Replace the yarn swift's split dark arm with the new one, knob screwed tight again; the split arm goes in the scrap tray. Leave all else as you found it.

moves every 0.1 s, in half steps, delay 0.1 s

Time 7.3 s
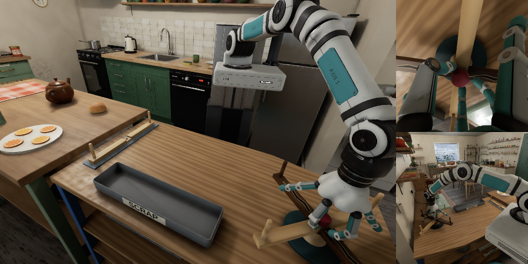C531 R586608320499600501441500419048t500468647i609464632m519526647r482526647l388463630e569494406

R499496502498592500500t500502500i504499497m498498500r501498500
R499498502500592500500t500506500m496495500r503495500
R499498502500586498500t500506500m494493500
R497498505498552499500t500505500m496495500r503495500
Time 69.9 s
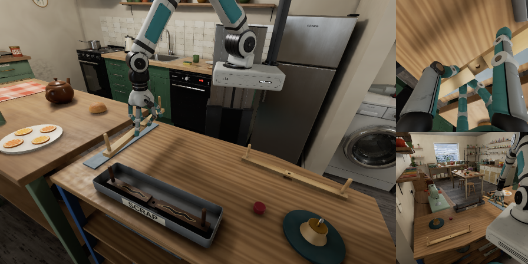C531 R448598424499600500406500533025t500478646i597468642m509517645r491517645l411471645e500457458

R589494440500488498500m503475488r497474488
R589498440500488500500
R589500442498490500500t500532478m504475488r496475488
R587498442498490499500
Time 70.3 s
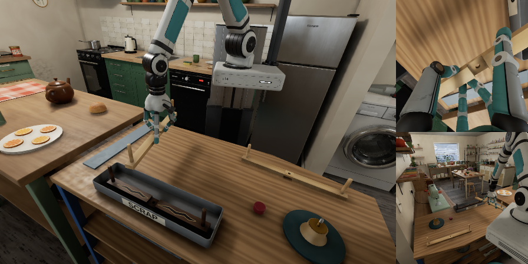C531 R467598410499600500403499525025t500477646i597468642m510516645r490516645l411471645e510453452

R587498442498490499500m505475489r495475489
R589498442498488499500
R589498440498488499500
R587498440498490499500m505475488r494475489
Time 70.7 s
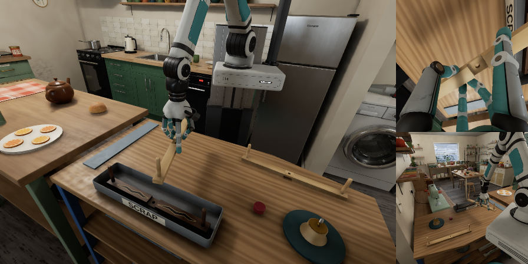C531 R487598397500600499401500517025t500477646i597468642m510516645r490516645l411471645e520451446

R587498442498490499500
R587498442498488499500
R587498440498488499500m506475488r493475489
R587498440498490500500
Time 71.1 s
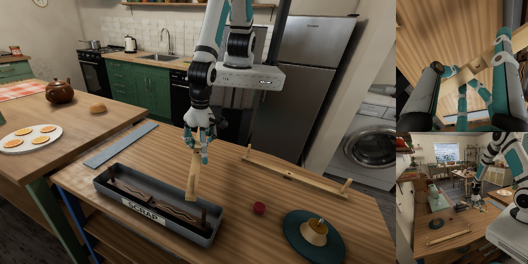C531 R509598382500600498400500508025t500477646i597468642m511516645r490516645l411471645e531452438

R587498442498490500500
R587498442498488499500
R587498440498488499500t500533477m506475489r492475490
R587500440498490499500
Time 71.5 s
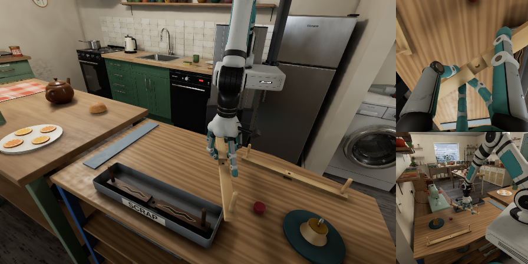C531 R526598370500600498400500500025t500477646i597468642m512516645r489516645l411471645e538454433

R587500442498490499500
R585500443498488499500
R585500441498488499500
R585502441498488499500
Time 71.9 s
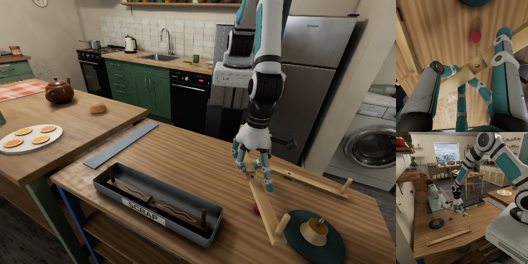C531 R546599357500600497400500492026t500477646i597468642m512516646r488516646l411471645e548458427

R585504443498488499500
R585502443498490499500
R585502443498490499500
R583502443498490500500
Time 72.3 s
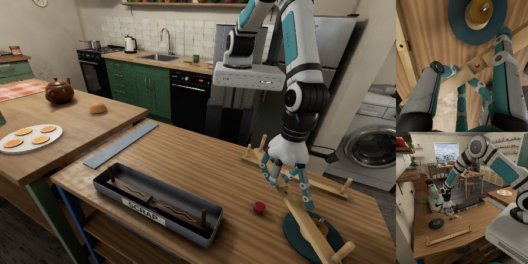C531 R566600344500600496401500483026t500477646i597468642m512516646r487516646l411471645e557465420

R580504446498490500500
R564510456498490499500
R544514469
R521512485498498499500
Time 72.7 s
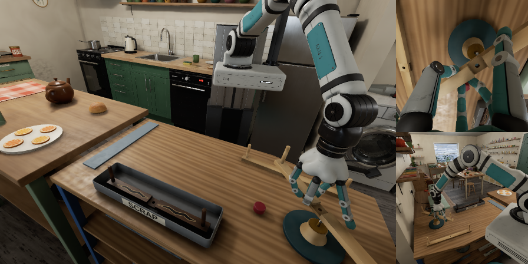C531 R582602333500600496403499476026t500477646i597468642m512516646r487516646l411471645e566475415

R507506496
R500502502
R499500502
hold
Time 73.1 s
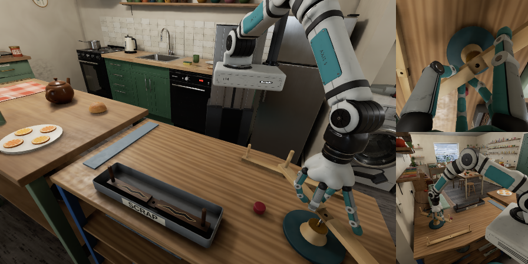C531 R584604331501600495403499476026t500477646i597468642m513516646r487516646l411471645e567478413

hold
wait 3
R497496503
R495496503
hold
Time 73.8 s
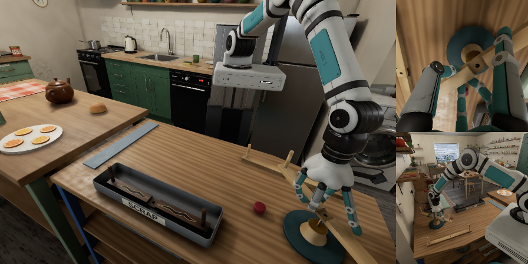C531 R584604331501600495403499476026t500477646i597468642m513516646r487516646l411471645e567478413

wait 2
R498498500
R496498501498498499500
R494496501
R492496502498498499500
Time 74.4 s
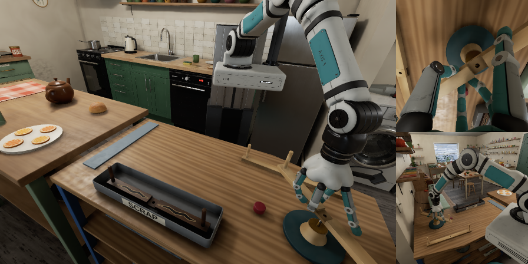C531 R584605331501600495403500475026t500477646i597468642m513516646r487516646l411471645e567478413

R494502501
R496506501
R498504500
R498500500
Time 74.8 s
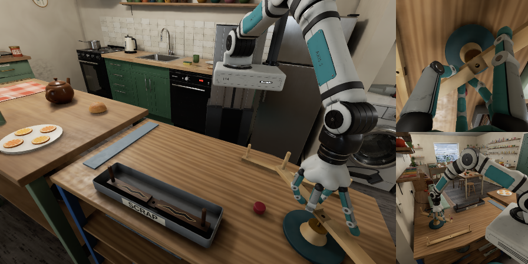C531 R583606331502600494403500474026t500477646i597468642m513516646r487516646l411471645e566478413

R500500502
R502500501
R501500504
R497498507
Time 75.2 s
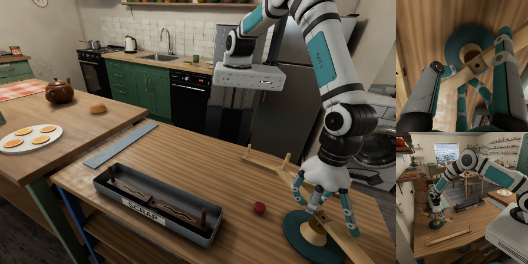C531 R583606331502600494403500474027t500477646i597468642m513516646r487516646l411471645e567479412

R497498505
R497498503
hold
hold
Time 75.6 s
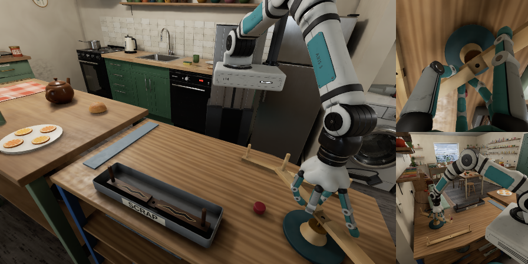C531 R583606331502600494403500474027t500477646i597468642m513516646r487516646l411471645e567479412

R499502502
R499510502
R499518502498502500500
R500524502t500527483m502482492r499482492
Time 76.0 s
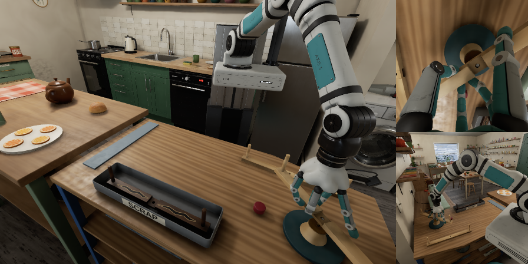C531 R583608331502600494403500475027t500477646i598468642m513516646r487516646l411471645e567480412

R500520502500502500500t500510495i501500500m500495498r500494498
R499512502t500499500m501500500r500500499
R499504502r499500500
Rm501500500r499500500
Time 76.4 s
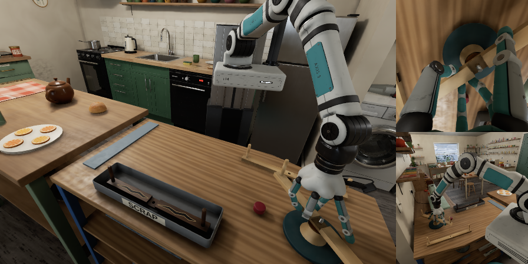C531 R583613331501600494403500476030t500474647i598468641m513517646r487517646l411471645e567483410

Rt500500499i499500501m501500500r499500500
Rt500498499i500500501m503502499r497502499l498499499
Rt500495499i505498496m505506499r494507499l491497496
Rt500494500i507498494m505507500r495507500l487496493
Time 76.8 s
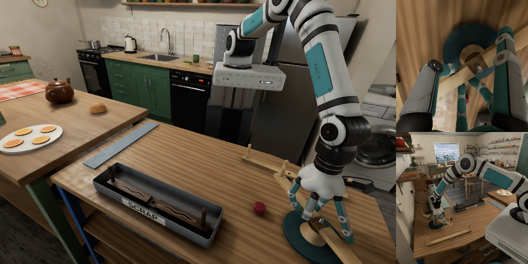C531 R583613331501600494403500476036t500471646i598468641m515519646r484519646l408470644e567483410

Rt500497500i512496491m503505501r498505501l487496492
R499496502t500501500i512496490m501502501l488496491
R499490502i508497493l489496491
R497480503m499500500l492497493
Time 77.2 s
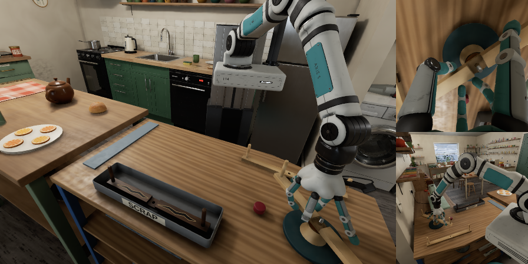C531 R583612331501600494403500476045t500470646i606465635m518524647r482524647l393465634e567482411

R497460507500498498500i504499497l495498496
R499444513500496498500
R498426519498492500500l499500499
R499416529499490502500i504499497
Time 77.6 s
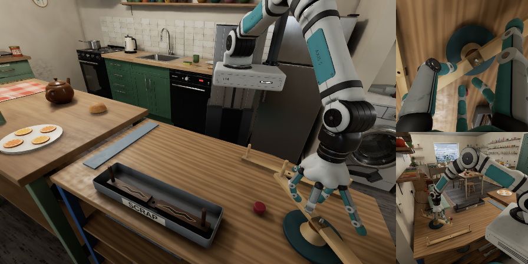C531 R583601333502600493404500473044t500470646i608465634m518524647r482524647l388463629e566474415

R500422543500484500500i504499496
R499438556500480500500i504499496
R498460570498474500500i503499497
R498478581497468503500
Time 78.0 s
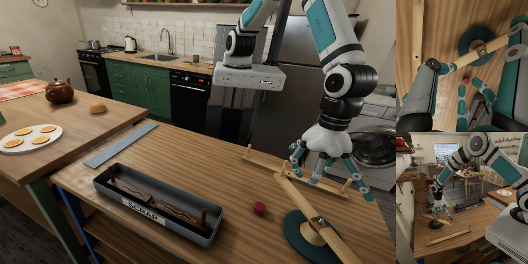C531 R583588342502600492408499461044t500470646i612464630m518524647r482524647l388463629e565463424

R498490587497466503500
R499498591497466503500
R499506591497466503500
R498514589498466500500
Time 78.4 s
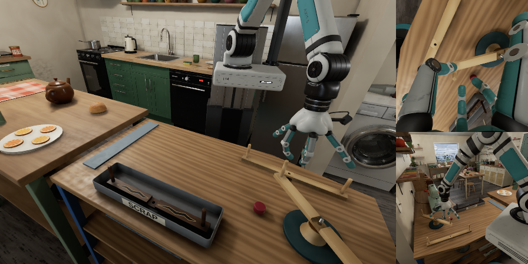C531 R583587364503599489424495436044t500470646i613464629m518524647r482524647l387463629e564450438

R500528586498468500500
R498544581497470503500
R499552572497472503500
R499550564499476502500
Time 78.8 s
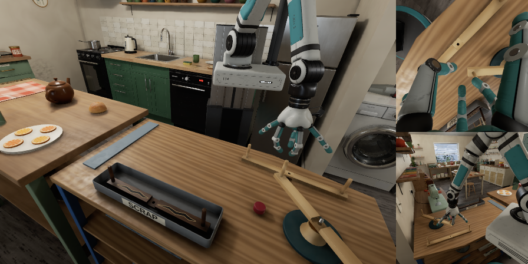C531 R583596381504599487441492420044t500470646i613464629m518524647r482524647l387463629e565448442

R498538546499484502500
R499524529498490500500
R499510515
hold
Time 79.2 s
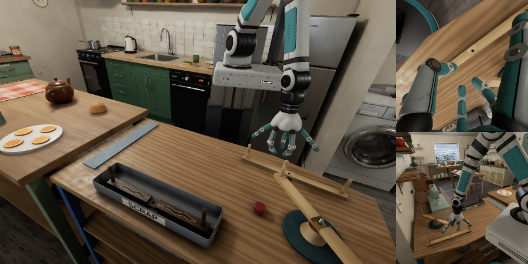C531 R583602388504599487448491415044t500470646i613464629m518524647r482524647l387463629e566449440

R499498502
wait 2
R500508500502500501500
R501520498504500501500
R503540493509500502500
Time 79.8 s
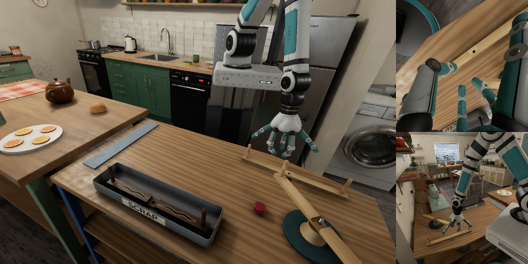C531 R583604388504599488448492415044t500470646i613464629m518524647r482524647l387463629e567450439

R504556491513500503500
R504566491514502505500
R504566491511502504500
R503556495509500502500
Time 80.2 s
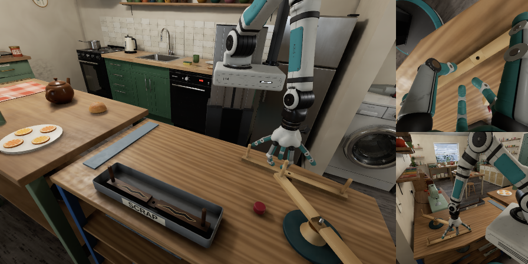C531 R584617386500600497448498415044t500470646i613464629m518524647r482524647l387463629e571459429

R500542498504500501500t500501500m499499500r501498500
R498524500t500504500m497496500r503496500
R499512502t500508500m495493500r505493500
Rt500510500m494491500r506491500
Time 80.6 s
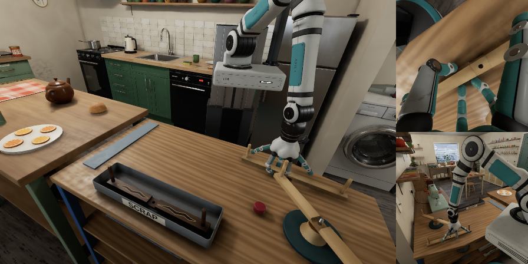C531 R585625385500600501448500415039t500473646i613464629m516522647r484522647l387463629e573468421

Rt500504499m498498499r502498499
Rt500509494i497501503m495493495r506493495l503501503
Rt500520486i494502505m489485488r511484488l504501504
Rt500527481m486479484r514478484l506502505
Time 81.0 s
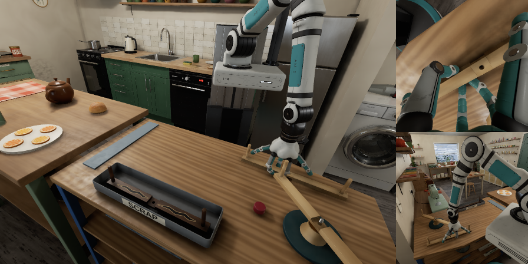C531 R585626385500600500448500415029t500477646i612464630m512519646r488519646l389464630e573468421

Ri494502505m489480486l506502505
Rt500526483i494502505m491479488r510479487l506502505
Ri494502505m493479488r508479487l506502505
Ri494502504r507478487l506502504
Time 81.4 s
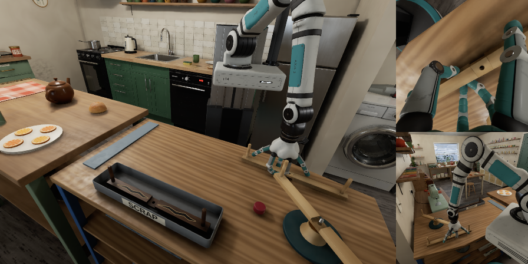C531 R585626385500600500448500415025t500478645i603467637m509518644r491518644l396466637e573468421

Ri493502504m494478488l506502504
Ri494502504r506478487l506502504
R499492502i493502504m495478488r506477487l507502504
R499482502
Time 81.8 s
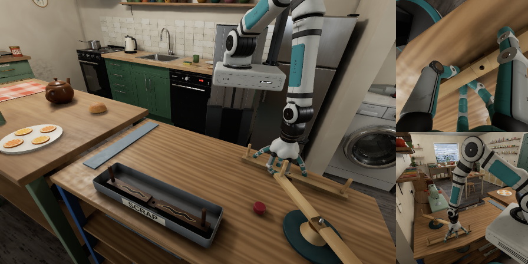C531 R585626385500600500448500415025t500478645i597469642m509518644r491518644l403468641e573468421

R499470502
R498454500t500527482i497501501m496478488r505477487l504501502
R500452500
R499462502i497501501m496477488r504477488l504501502
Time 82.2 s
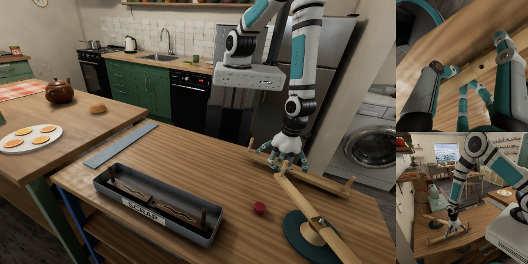C531 R585618385500600500448500415025t500478645i591471644m509517644r491517644l408470644e572464425

R499478502
R498490500m497477488r503477488
hold
Rm498477488r502477488
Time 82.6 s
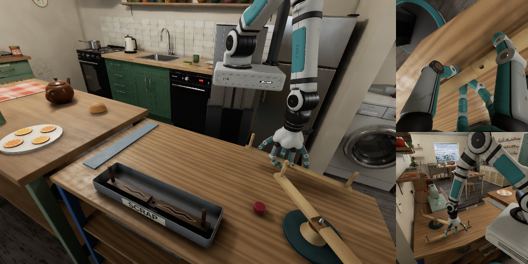C531 R585615385500600500448500415025t500478645i589471645m509517645r491517644l411471645e571460428

hold
R498490500500498500500
R499478496500496500500m499477488r501476488
R498456490500490498500
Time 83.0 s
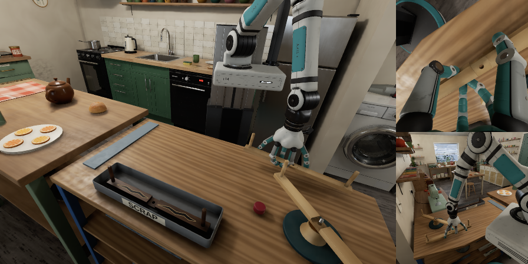C531 R585613385499600501449500414025t500478645i589471645m509517645r491517644l411471645e571460428

R496432482500482498500
R494416475500478498500m500477488r500477488
R492412465500476498500
R490424451500474498500m501477489r499476489
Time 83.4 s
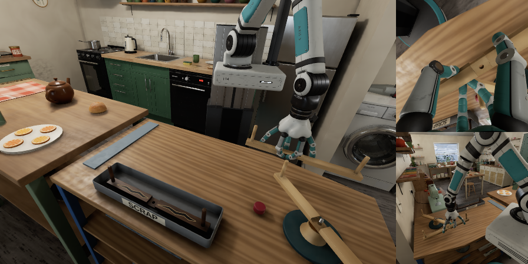C531 R584598380501600500461500408025t500477645i589471645m510517644r490517644l411471645e568453435

R489444435501472498500
R487468417501474498500
R484488405500474498500m502477489r498477489
R482498399500474498500
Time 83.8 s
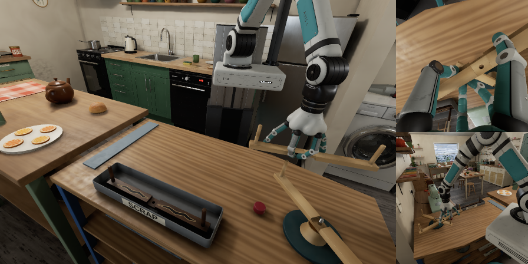C531 R582588363502600501481502402025t500477645i589471645m510517644r490516645l411471645e564453435

R482500397498474499500
R482506399497474497500m503477489r497476489
R483516403497474497500
R482530408498474499500
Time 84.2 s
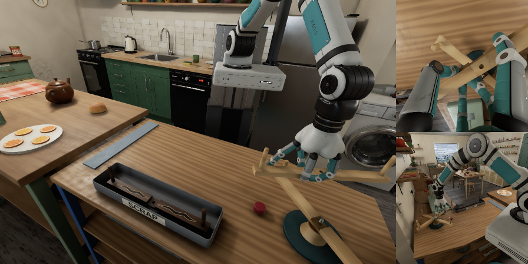C531 R579590340503600502501502400025t500477645i589471645m510516644r490516645l411471645e563464422

R484542413498474499500t500528481m504477489r496477489
R486546425497478497500
R489544443497482497500
R492532467498488499500m504477490r495477490
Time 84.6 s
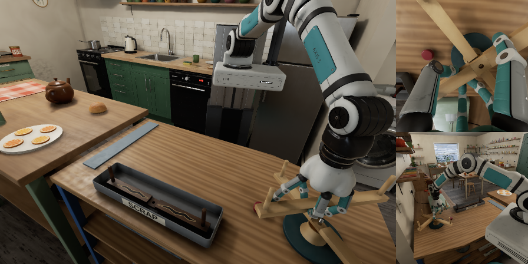C531 R576599322505600502519501402025t500477645i589471645m511516644r490516644l411471645e562483409

R497518486
R500508498
R498502500
Rt500529481m505477489r494477490
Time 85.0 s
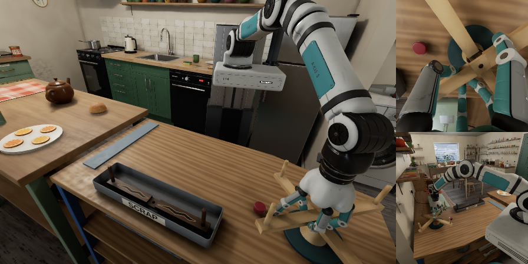C531 R575604318505600502523500403025t500476645i589471645m511516645r489516644l411471645e562491406

R499498502
hold
hold
hold
R498506500501498496500
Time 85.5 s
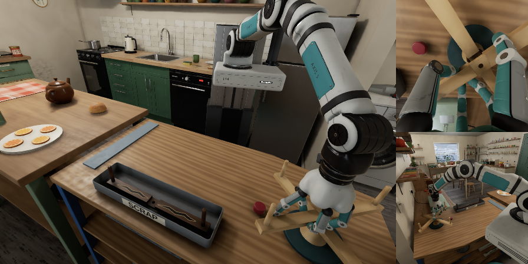C531 R575604318505600501523500403026t500476645i589471645m512516645r489515644l411471645e562491406

R500516498501498494500m505477489r493477490
R498516499
R498508499500500498500
R500504502
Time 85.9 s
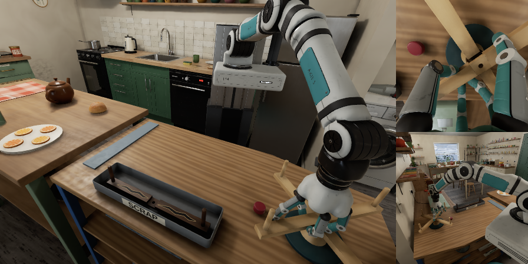C531 R576607317507600502524500403026t500476645i589471645m512515645r488515645l411471645e561494405

R501502504
R501500506
R497498507
R497498505
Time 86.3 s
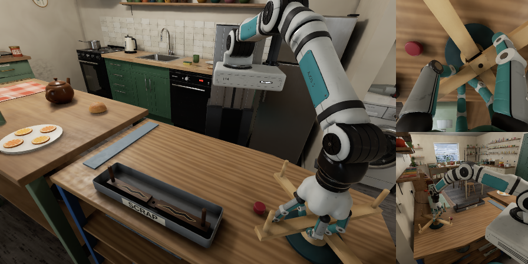C531 R576608317507600502524500403026t500476645i589471645m512515645r487515645l411470645e561495405

R495500503
R497500503
R499498502
Rt500530480m505477490r494478491
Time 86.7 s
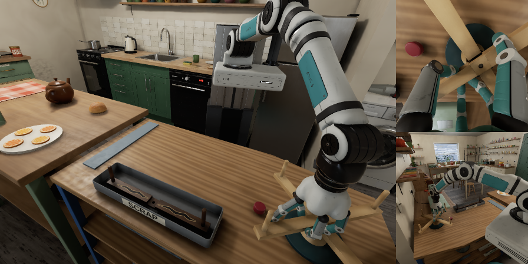C531 R576609318507600502523500403026t500476645i589471645m512516645r487515645l411470645e561495405

hold
hold
R500502500
R500506500500498500500
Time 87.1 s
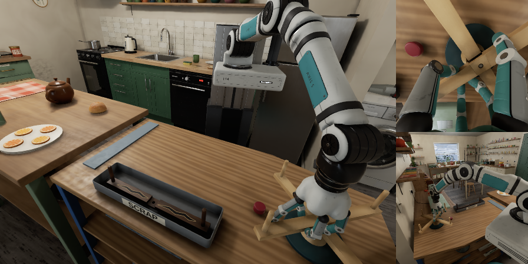C531 R576609318507600502524500403027t500476645i589471645m513516645r487515645l411470645e561495404

R498512500
R498514500t500524486m501483492r499484493
R499512502t500508496m500495498r500495498
R499506502t500499500m501500500r499500500
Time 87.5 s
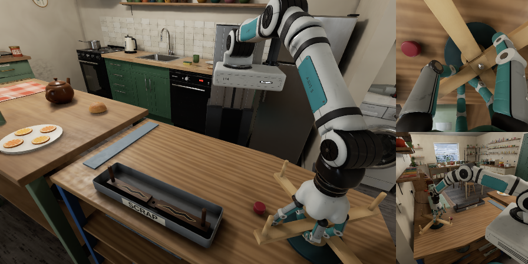C531 R576612317507600502524500403027t500476645i589471645m513516645r487515645l411470645e561498404

R499500502m501500500r499500500
Rm501500500r499500500
Rt500500499m501501500r499500500
Rt500498500m502502500r497502500
Rt500497499m503503499r497503499
